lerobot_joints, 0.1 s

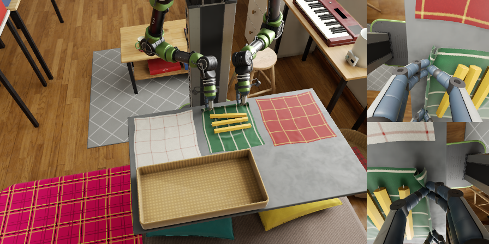R joints -44 -28 130 -29 -71 -134, 317 -83 25, 1 0 -100, -100 1 -1, 0, tips 0 -7 146, 12 5 148, -12 5 148. L joints -44 -28 130 -28 -71 -135, 317 81 25, 0 0 -100, 100 -1 0, 0, tips 0 6 147, 12 -5 148, -12 -5 148. Torso joints 606. Base. Camera 1273 -304 1115, -63 5 -78, 15 99 -5
{"right_j1.pos": -44.0, "right_j2.pos": -28.3, "right_j3.pos": 129.7, "right_j4.pos": -29.3, "right_j5.pos": -71.4, "right_j6.pos": -133.6, "right_grip.pos": 0, "right_thumb_x.pos": 0.0, "right_thumb_y.pos": -7.0, "right_thumb_z.pos": 146.5, "right_index_x.pos": 11.5, "right_index_y.pos": 5.1, "right_index_z.pos": 147.9, "right_middle_x.pos": -11.5, "right_middle_y.pos": 4.8, "right_middle_z.pos": 147.7, "left_j1.pos": -43.7, "left_j2.pos": -28.2, "left_j3.pos": 129.6, "left_j4.pos": -28.4, "left_j5.pos": -70.9, "left_j6.pos": -135.0, "left_grip.pos": 0, "left_thumb_x.pos": 0.0, "left_thumb_y.pos": 6.5, "left_thumb_z.pos": 146.5, "left_index_x.pos": 11.5, "left_index_y.pos": -4.6, "left_index_z.pos": 147.6, "left_middle_x.pos": -11.5, "left_middle_y.pos": -5.0, "left_middle_z.pos": 147.9, "t1.pos": 605.6, "forward.pos": 0.0, "left.pos": 0.0, "turn_left.pos": 0.0}

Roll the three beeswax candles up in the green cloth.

{"right_j1.pos": -43.1, "right_j2.pos": -27.3, "right_j3.pos": 132.4, "right_j4.pos": -28.2, "right_j5.pos": -74.5, "right_j6.pos": -136.4, "right_grip.pos": 0, "right_thumb_x.pos": 0.0, "right_thumb_y.pos": 13.0, "right_thumb_z.pos": 136.5, "right_index_x.pos": 11.5, "right_index_y.pos": -9.9, "right_index_z.pos": 139.9, "right_middle_x.pos": -11.5, "right_middle_y.pos": -9.3, "right_middle_z.pos": 140.9, "left_j1.pos": -42.8, "left_j2.pos": -27.2, "left_j3.pos": 132.4, "left_j4.pos": -27.2, "left_j5.pos": -73.9, "left_j6.pos": -137.7, "left_grip.pos": 0, "left_thumb_x.pos": 0.0, "left_thumb_y.pos": -12.2, "left_thumb_z.pos": 135.8, "left_index_x.pos": 11.5, "left_index_y.pos": 11.1, "left_index_z.pos": 139.8, "left_middle_x.pos": -11.5, "left_middle_y.pos": 10.6, "left_middle_z.pos": 140.3, "t1.pos": 605.8, "forward.pos": -0.1, "left.pos": -0.1, "turn_left.pos": 0.0}
